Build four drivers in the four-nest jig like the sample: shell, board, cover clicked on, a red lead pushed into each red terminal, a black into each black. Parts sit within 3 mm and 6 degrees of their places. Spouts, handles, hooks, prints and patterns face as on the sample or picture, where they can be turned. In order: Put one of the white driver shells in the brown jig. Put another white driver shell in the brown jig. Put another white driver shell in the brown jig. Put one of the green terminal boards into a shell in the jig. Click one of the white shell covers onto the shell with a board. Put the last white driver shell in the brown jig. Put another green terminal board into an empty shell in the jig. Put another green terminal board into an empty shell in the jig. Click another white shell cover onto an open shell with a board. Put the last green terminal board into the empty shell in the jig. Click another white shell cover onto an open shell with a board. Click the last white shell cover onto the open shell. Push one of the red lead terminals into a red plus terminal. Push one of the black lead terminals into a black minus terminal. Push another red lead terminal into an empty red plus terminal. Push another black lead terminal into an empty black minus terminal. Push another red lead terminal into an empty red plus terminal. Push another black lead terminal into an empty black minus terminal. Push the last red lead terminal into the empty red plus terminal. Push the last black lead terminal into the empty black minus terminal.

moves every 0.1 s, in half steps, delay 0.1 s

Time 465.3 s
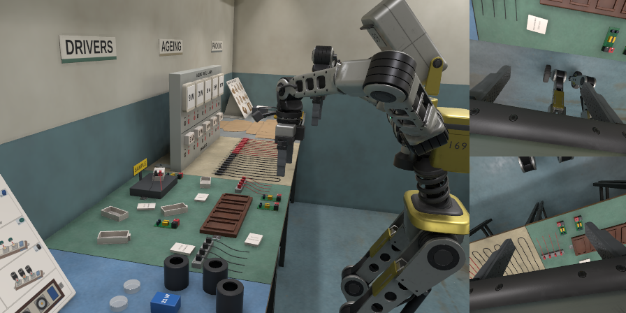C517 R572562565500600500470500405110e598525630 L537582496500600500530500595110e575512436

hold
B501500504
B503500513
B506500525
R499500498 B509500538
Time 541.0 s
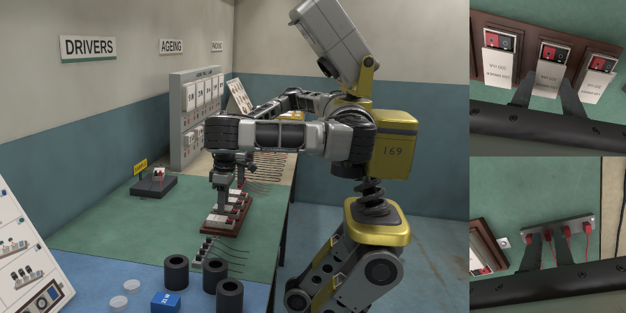C517 R510629589500600500521500598020e562553635 L495626522498600500478499402039e495549454

L500518500
L500524500
L500526500
hold
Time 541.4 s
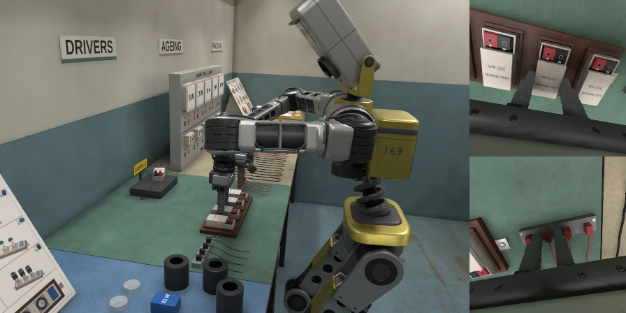C517 R510629589500600500521500598020e562553635 L495626522499600500478499402039e495549454

hold
hold
L499526498
R496502502
R495502503
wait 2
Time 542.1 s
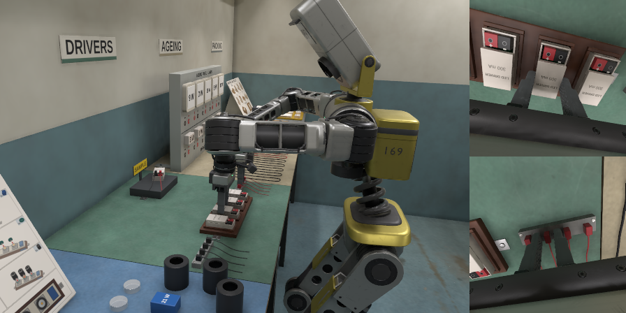C517 R510629590500600500521500598020e562553635 L495626522498600500478500402039e495549454

hold
R498500501500500500480 L499516498
L499506498
L499502498
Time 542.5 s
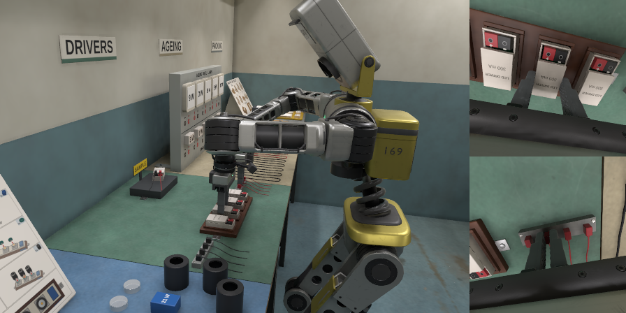C517 R510629590500600500521500598008e562553635 L495626522499600500478500402039e495549454

L499502498500500500519
R500500500
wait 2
R500498500 L500498500
R500488500 L500488500
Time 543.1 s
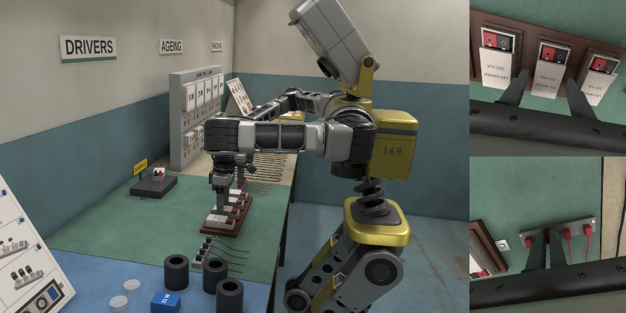C517 R510629590500600500521500598008e562553635 L495626522499600500478500402058e495549454

R499476498 L499476498501498502500
R500460487 L497474486500488500500e502478483
R499450469 L493478465500476500467
R494450439 L486480432500454500500
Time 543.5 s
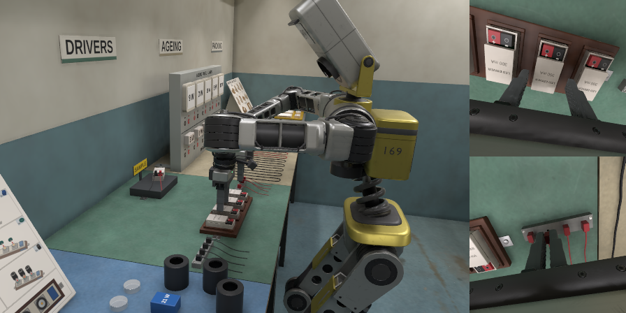C517 R510623588500600500521500598008e561550635 L494622520498600500484500401058e495545450

R493456415 L480482404500434500500
R493470404e431482458 L477486390501424497500
R492482402 L477490387501422497500e538490395
R492492402 L478496389499422498500e544492405
